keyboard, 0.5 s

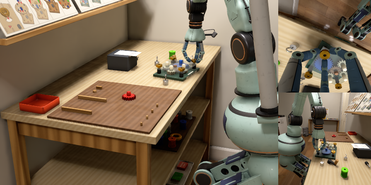R 254 493 1721, 1 100 0, -47 0 -88, 30, tips 0 -23 147, 21 11 147, -20 11 147. Base. Camera 554, 0 36 93, 100 1 0

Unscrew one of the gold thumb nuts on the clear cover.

> e62 z7 thumb 0 -2 0 index 1 1 0
